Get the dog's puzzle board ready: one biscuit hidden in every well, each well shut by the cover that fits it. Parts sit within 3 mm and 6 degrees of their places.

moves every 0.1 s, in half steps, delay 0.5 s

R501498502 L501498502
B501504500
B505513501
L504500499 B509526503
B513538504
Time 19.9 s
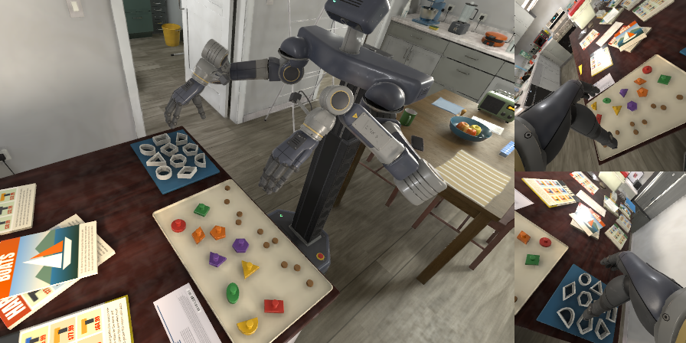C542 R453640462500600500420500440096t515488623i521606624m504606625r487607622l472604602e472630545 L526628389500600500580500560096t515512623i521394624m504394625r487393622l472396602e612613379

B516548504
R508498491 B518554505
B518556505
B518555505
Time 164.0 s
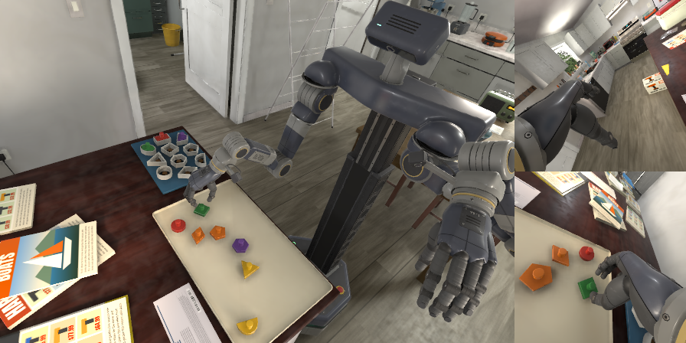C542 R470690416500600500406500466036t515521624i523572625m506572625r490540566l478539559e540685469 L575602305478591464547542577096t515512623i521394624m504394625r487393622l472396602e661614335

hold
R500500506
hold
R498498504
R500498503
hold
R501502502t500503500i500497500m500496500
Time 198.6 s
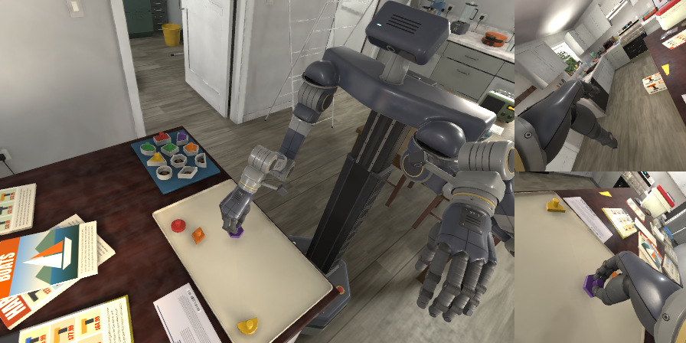C542 R499686391500600499435499424008t516534624i523558625m506557625r490540560l479540554e541684465 L575602305478591464547542577096t515512623i521394624m504394625r487393622l472396602e661614335

R429500604501528502500
R429500604500530500500r499501499l500501499
R428498603500530500500
R428498603501528502500
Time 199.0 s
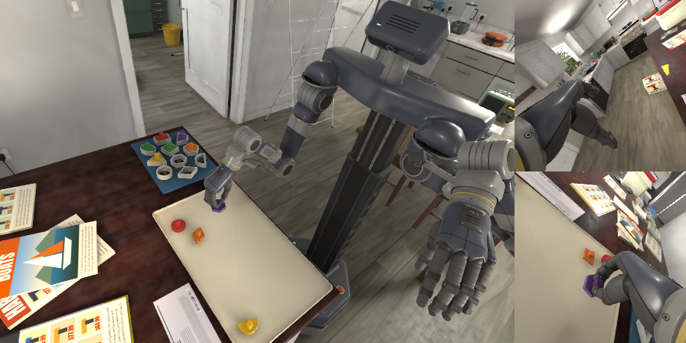C542 R483684414501600499421500439008t516534624i523558625m506557625r490541558l479540552e541686470 L575602305478591464547542577096t515512623i521394624m504394625r487393622l472396602e661614335

R429500604501528502500e466490516
R431500603500526500500
R432500599500520500500
R440504587501514502500
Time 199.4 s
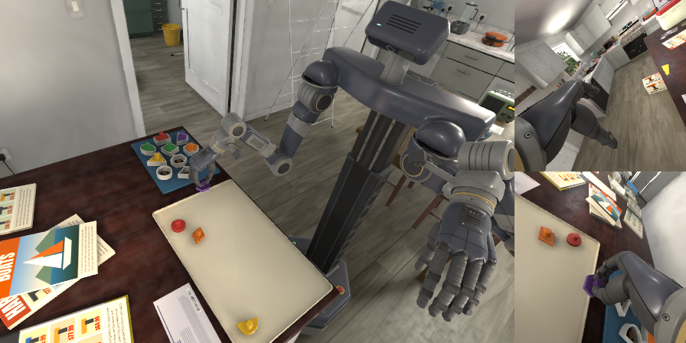C542 R467684436500600499409500458008t516534624i523558625m506557625r490542556l478541551e539686473 L575602305478591464547542577096t515512623i521394624m504394625r487393622l472396602e661614335

R451508572501508502500
R470512548501504502500
R486514526
R495510510
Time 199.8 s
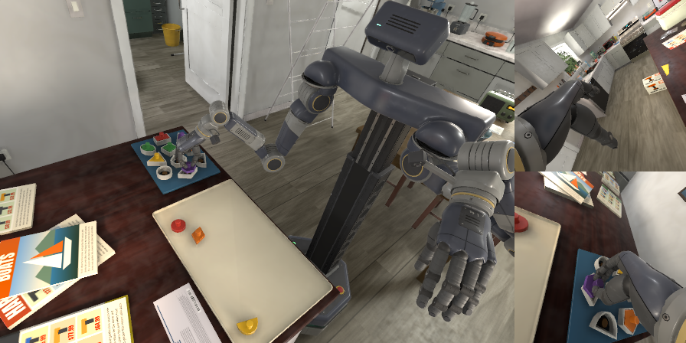C542 R448684462501600499402501480008t516534624i523558625m506557625r490542556l478542551e530682477 L575602305478591464547542577096t515512623i521394624m504394625r487393622l472396602e661614335

Rt500519493i499490497r500501500
hold
hold
hold
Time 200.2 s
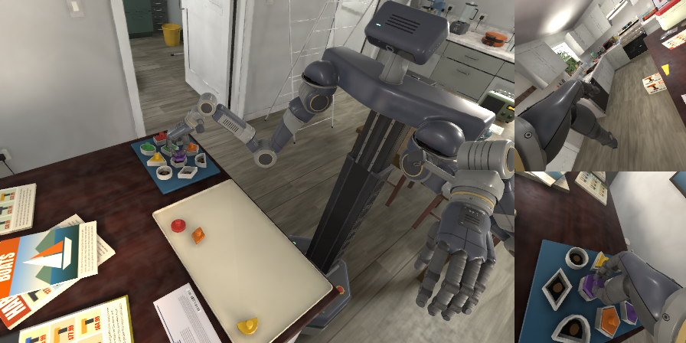C542 R439686474501600500401501485008t516534624i523558625m506557625r490542556l478542551e526681479 L575602305478591464547542577096t515512623i521394624m504394625r487393622l472396602e661614335

hold
R502498499
hold
hold
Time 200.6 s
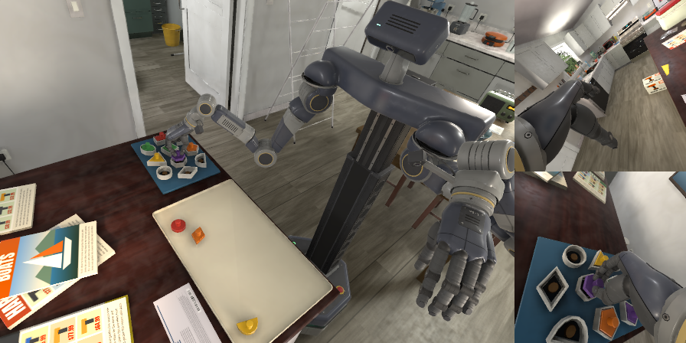C542 R438687476500600500401500486008t515534624i524557625m507557625r490543556l478542551e526681479 L575602305478591464547542577096t515512623i521394624m504394625r487393622l472396602e661614335

R501500502
hold
R503500503498500501500
R504504505494502502500
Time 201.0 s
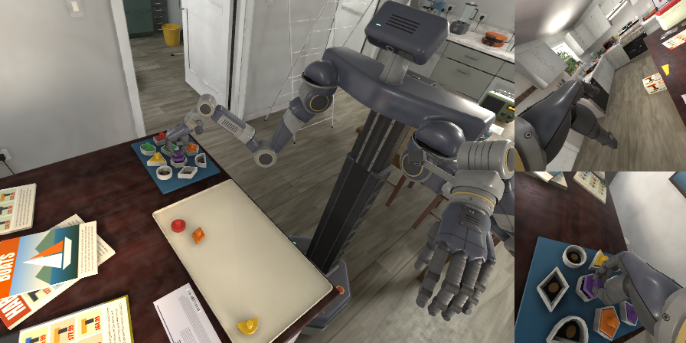C542 R438687475500600500401500485008t515534624i524557625m507557625r490543556l478542551e526681479 L575602305478591464547542577096t515512623i521394624m504394625r487393622l472396602e661614335

R504508505490504504500
R504512505493502504500
R501514504
R501514502
R501510502
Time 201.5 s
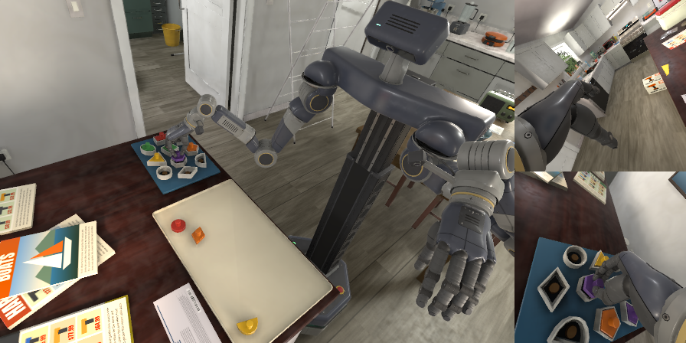C542 R438687475499600499401499486008t515534624i524557625m507557625r490543556l478542551e526681479 L575602305478591464547542577096t515512623i521394624m504394625r487393622l472396602e661614335

hold
R501502502t502519493
hold
hold
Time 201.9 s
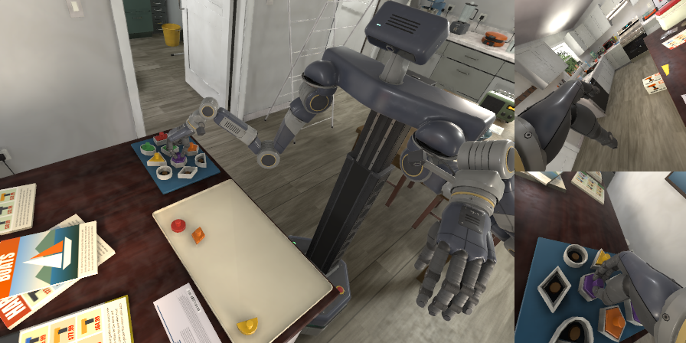C542 R439691476498600495401497487008t515534624i524557625m507557625r490543556l478542551e529682480 L575602305478591464547542577096t515512623i521394624m504394625r487393622l472396602e661614335

Rt501510497i499495498m499495498
Rt499500500i500499500m500499500
Rt500498500i500502500m500502500
Rt500497500i500503500m501503500
Rt500497500i500504500m500504500
Rt500492500i500510500m500509500r500499502l500499501
Rt500487500i499512500m500511500r500500504l501497503
Rt500485501i499509500r500499504l501498505
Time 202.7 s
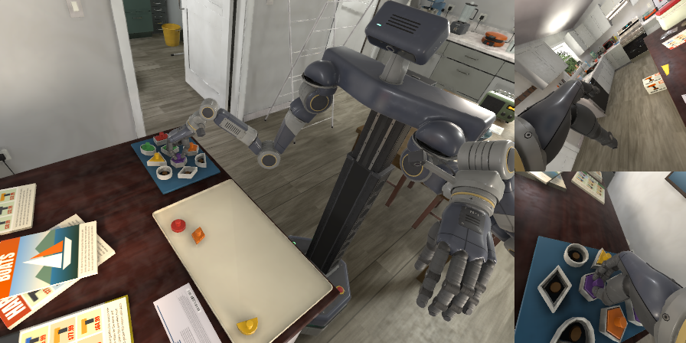C542 R439691475497600495401497487011t515532624i525558626m506559625r490543556l478542551e530683480 L575602305478591464547542577096t515512623i521394624m504394625r487393622l472396602e661614335

Rt501487501r500497504
Rt501495501r500497504l500500502
Rt500503500r500499504l500501503
Rt500506500m499502501r500501503
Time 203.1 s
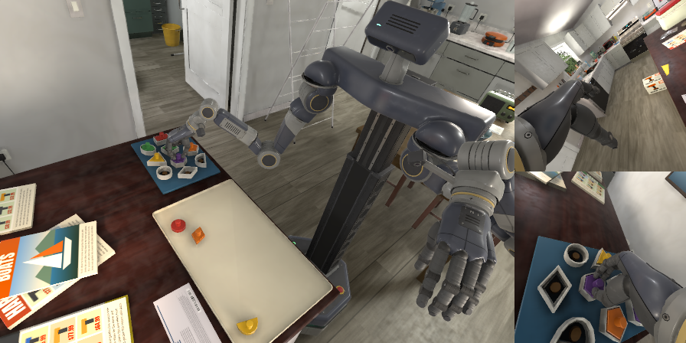C542 R439691475497600495401497487021t515529623i525565625m507565625r490543557l478541551e530683480 L575602305478591464547542577096t515512623i521394624m504394625r487393622l472396602e661614335

R501494502r500500502l500500503
R503482497r500500502
R510468481
R521462455500496500500
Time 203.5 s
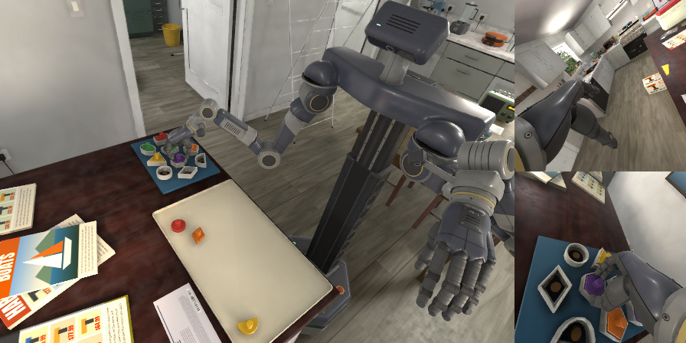C542 R439691475497600495401497487040t515517624i524571625m507571625r490540563l478539556e530683480 L575602305478591464547542577096t515512623i521394624m504394625r487393622l472396602e661614335

R537466427500492500500m501499500l501500501
R547478405500490500500
R552488393502486499500
R554494389502482499500
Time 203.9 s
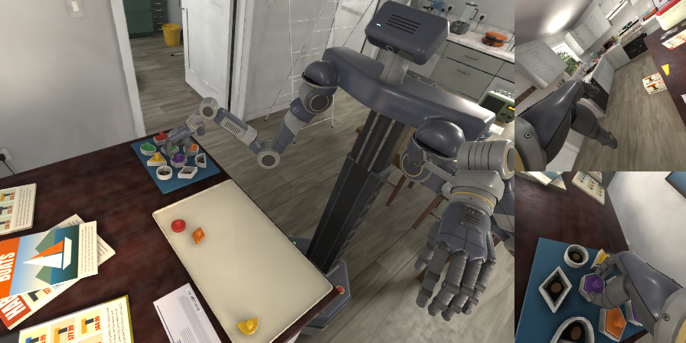C542 R440688474497600495401497487036t515521624i524571625m506573626r490540566l478539559e529682479 L575602305478591464547542577096t515512623i521394624m504394625r487393622l472396602e661614335

R556498387500478500500
R554500389500476500500
R554498389502474499500
R554498389502472499500
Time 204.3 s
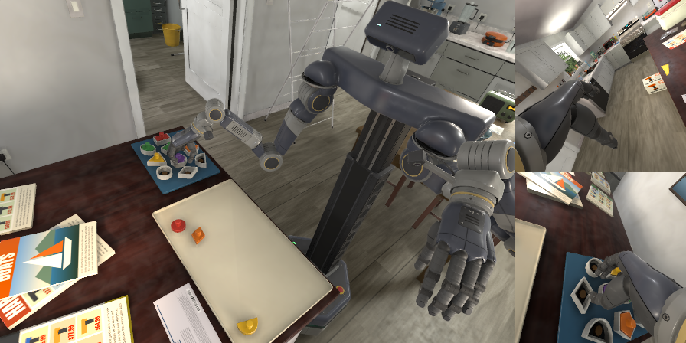C542 R449683454498600496402497479035t515521624i524571625m507572626r490540566l479539560e532683475 L575602305478591464547542577096t515512623i521394624m504394625r487393622l472396602e661614335

R553498387499474498500
R553498387499474498500
R554498389500474500500
R554498392500474500500
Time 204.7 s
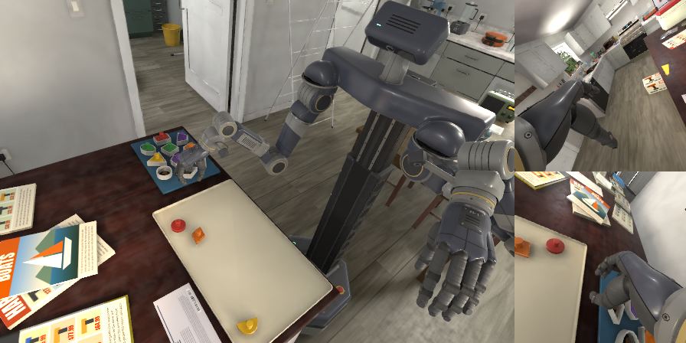C542 R462682428499600497408498462035t515521624i524571625m507572626r490540566l479539560e535684470 L575602305478591464547542577096t515512623i521394624m504394625r487393622l472396602e661614335

R554500392500474500500
R554500389500474500500
R553498390500472500500
R553496390500472500500
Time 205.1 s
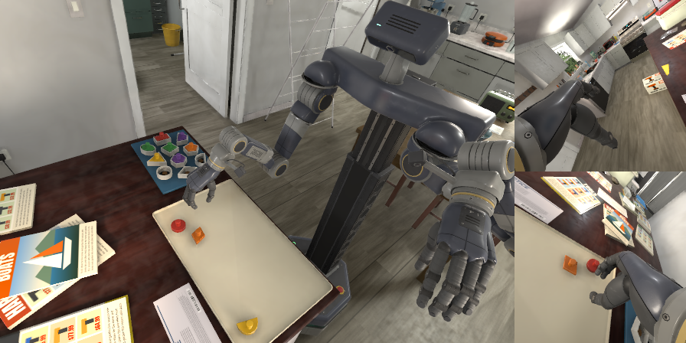C542 R472682406500600497416498446035t515521624i524571625m507572626r490540566l479539560e534682466 L575602305478591464547542577096t515512623i521394624m504394625r487393622l472396602e661614335

R554498389500474500500
R553498390498476501500
R554498392498476501500
R554498392500478500500
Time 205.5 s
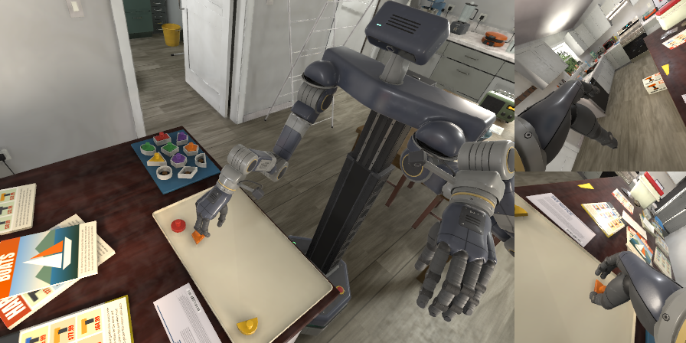C542 R484682380500600499429499430035t515521624i524571625m507572626r490540566l479539560e532678456 L575602305478591464547542577096t515512623i521394624m504394625r487393622l472396602e661614335

R553500390500482500500
R553504390498484501500
R549514401497488500500
R538524419497494500500
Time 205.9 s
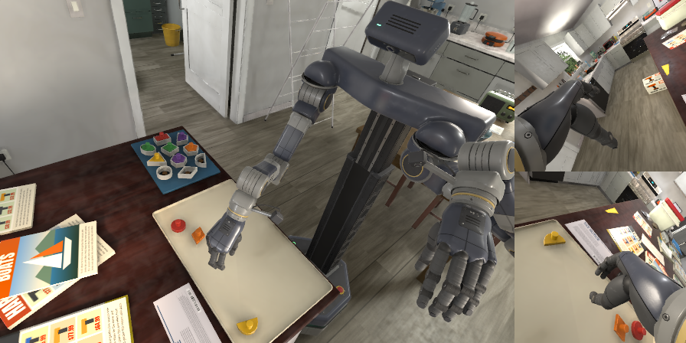C542 R497682355500600500444500417035t515521624i524571625m507572626r490540566l479539560e531670444 L575602305478591464547542577096t515512623i521394624m504394625r487393622l472396602e661614335

R525528446
R513528475
R503522495
hold
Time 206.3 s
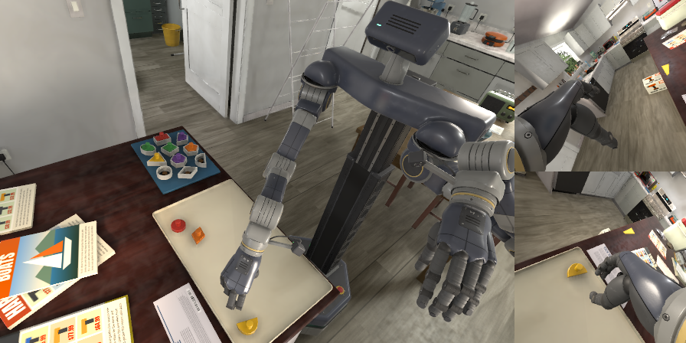C542 R510684328500600501457501410035t515521624i524571625m507572626r490540566l479539560e535653426 L575602305478591464547542577096t515512623i521394624m504394625r487393622l472396602e661614335

hold
hold
hold
hold
